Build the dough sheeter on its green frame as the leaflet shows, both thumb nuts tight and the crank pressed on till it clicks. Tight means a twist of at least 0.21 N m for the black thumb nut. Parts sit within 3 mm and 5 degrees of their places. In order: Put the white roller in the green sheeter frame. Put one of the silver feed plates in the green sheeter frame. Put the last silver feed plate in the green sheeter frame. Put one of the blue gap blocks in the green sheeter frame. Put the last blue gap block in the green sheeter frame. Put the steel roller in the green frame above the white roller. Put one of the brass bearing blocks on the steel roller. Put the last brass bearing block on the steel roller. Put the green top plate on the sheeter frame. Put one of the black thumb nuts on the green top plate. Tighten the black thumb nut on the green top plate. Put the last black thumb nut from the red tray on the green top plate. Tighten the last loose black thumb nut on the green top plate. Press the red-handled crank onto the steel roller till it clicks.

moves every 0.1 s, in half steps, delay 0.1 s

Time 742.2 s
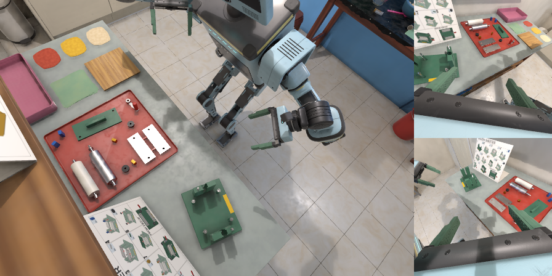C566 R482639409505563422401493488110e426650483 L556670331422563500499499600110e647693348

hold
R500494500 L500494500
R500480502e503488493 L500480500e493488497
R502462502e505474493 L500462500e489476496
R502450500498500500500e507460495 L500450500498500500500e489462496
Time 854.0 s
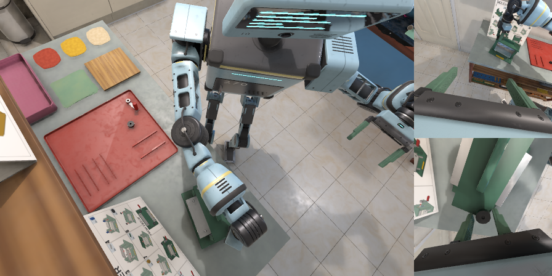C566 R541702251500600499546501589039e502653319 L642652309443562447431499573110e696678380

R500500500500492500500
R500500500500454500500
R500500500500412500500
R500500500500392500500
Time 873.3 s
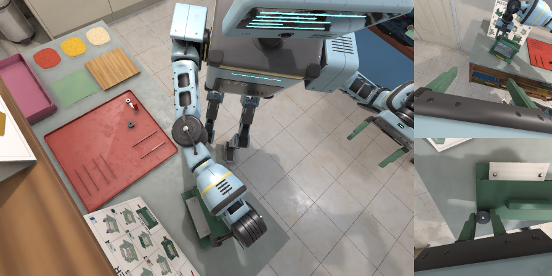C566 R541703251500600499447501585031e502651319 L642652309443562447431499573110e696678380

R500498500500612498500
R500498500500612498500
R500498500500604500500
R500498500500564500500
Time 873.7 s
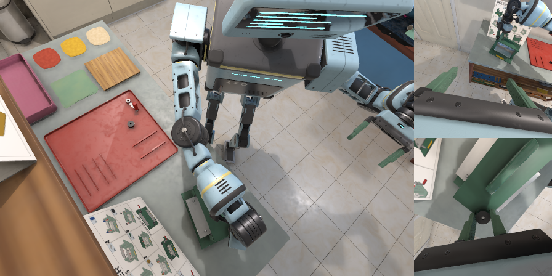C566 R541704252500600499536501593031e503653319 L642652309443562447431499573110e696678380

R500498500500524500514
R500498500500504500508
hold
hold
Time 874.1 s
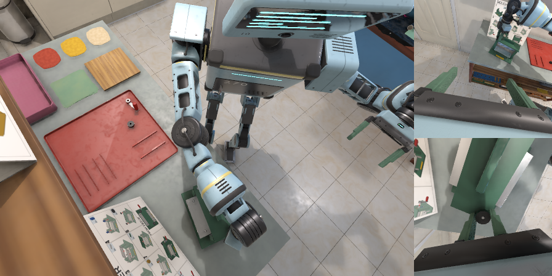C566 R541703251500600499546501589037e503654319 L642652309443562447431499573110e696678380

hold
hold
R500502500500492500500
R500500500500456500500
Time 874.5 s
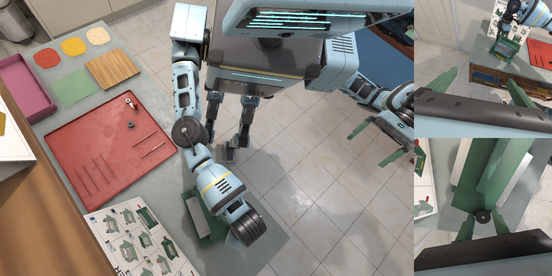C566 R541703251500600499545501589039e503653319 L642652309443562447431499573110e696678380

R500500500500418500500
R500500500500402500500
R500502500500398500500
R500500500500396500500
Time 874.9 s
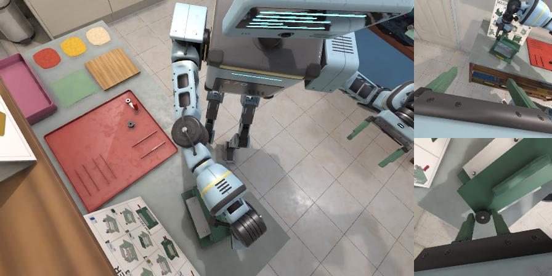C566 R541703251500600499477501597039e502652319 L642652309443562447431499573110e696678380

R500500500500396500500
R500500500500396500500
R500500500500396500500
R500500500500396500500
